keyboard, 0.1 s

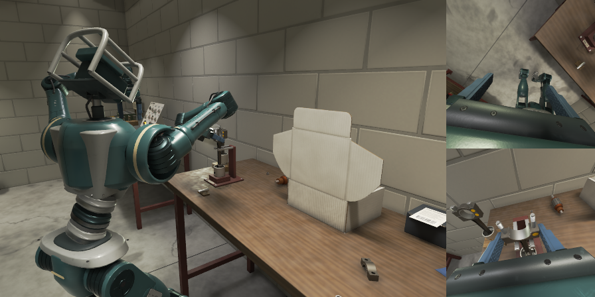R -32 292 1324, 74 50 45, 53 -1 -85, 70. L -448 174 1321, 0 100 0, 88 0 -47, 110. Base. Camera 516, 0 25 97, 100 2 0

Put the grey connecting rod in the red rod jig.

R> f3 x14
